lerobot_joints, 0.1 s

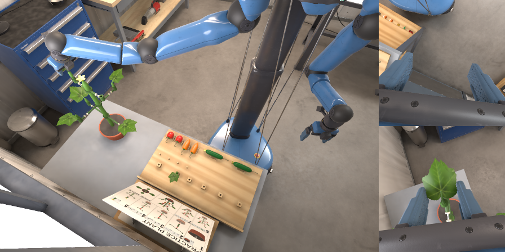R joints 77 66 44 -21 -85 -141, 167 -959 475, -26 -46 -85, -87 49 1, 49. L joints 0 -24 136 0 -112 0, 274 216 225, 0 0 -100, 0 100 0, 94. Torso joints 825. Base. Camera 787 -318 1158, -49 -7 -87, -11 99 -2
{"right_j1.pos": 77.2, "right_j2.pos": 65.7, "right_j3.pos": 43.7, "right_j4.pos": -21.2, "right_j5.pos": -85.1, "right_j6.pos": -141.0, "right_grip.pos": 52, "left_j1.pos": -0.1, "left_j2.pos": -24.1, "left_j3.pos": 136.2, "left_j4.pos": -0.2, "left_j5.pos": -111.9, "left_j6.pos": 0.1, "left_grip.pos": 100, "t1.pos": 825.2, "forward.pos": 0.0, "left.pos": 0.0, "turn_left.pos": 0.0}

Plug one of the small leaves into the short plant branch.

{"right_j1.pos": 77.2, "right_j2.pos": 64.9, "right_j3.pos": 43.4, "right_j4.pos": -21.0, "right_j5.pos": -83.9, "right_j6.pos": -141.0, "right_grip.pos": 42, "left_j1.pos": -0.1, "left_j2.pos": -24.1, "left_j3.pos": 136.2, "left_j4.pos": -0.2, "left_j5.pos": -111.9, "left_j6.pos": 0.1, "left_grip.pos": 100, "t1.pos": 825.3, "forward.pos": 0.0, "left.pos": 0.0, "turn_left.pos": 0.0}
